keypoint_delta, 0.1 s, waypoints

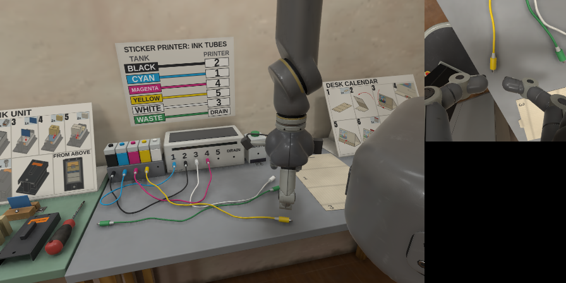R 154 331 464, 1 100 4, 28 -4 96, 19, tips 0 -22 158, 30 125 157, 0 20 160, -30 123 158. Base. Camera 405, -2 36 93, 100 6 0

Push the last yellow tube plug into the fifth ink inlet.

R491520502499501496502501504t500500500i500500500r500501498 B500500500
